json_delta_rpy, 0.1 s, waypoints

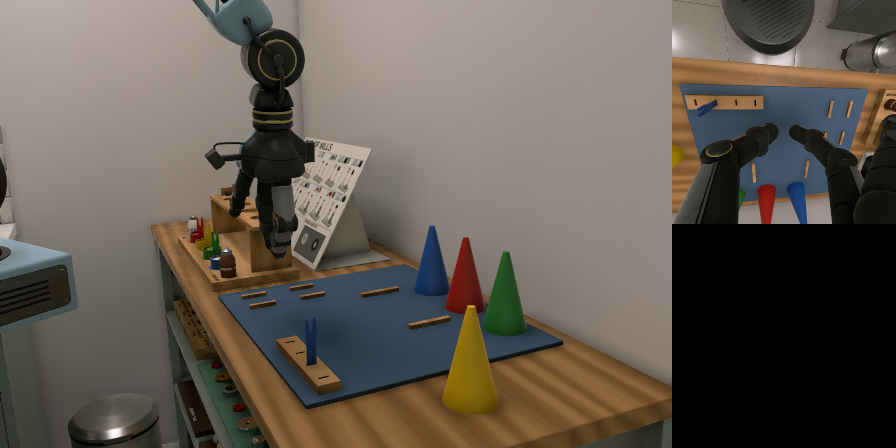R 439 -245 176, 6 12 -99, 49 86 13, 14, tips 0 -20 176, 30 124 157, 0 17 178, -30 123 159. Base. Camera -261 -901 411, 78 59 -22, 60 -80 -4

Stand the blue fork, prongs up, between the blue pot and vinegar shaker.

{"arm": {"position": {"x": -46.8, "y": -82.7, "z": -13.3}, "rotation": {"roll": -1.7, "pitch": 0.7, "yaw": -0.9}, "thumb": {"thumb_x": 0.0, "thumb_y": 0.7, "thumb_z": -0.1}, "index": {"index_x": 0.0, "index_y": -0.4, "index_z": 0.5}, "middle": {"middle_x": 0.0, "middle_y": -0.3, "middle_z": 0.0}, "ring": {"ring_x": 0.0, "ring_y": 2.0, "ring_z": -1.9}}, "base": {"forward": -0.1, "left": 0.0, "turn_left": 0.0}}
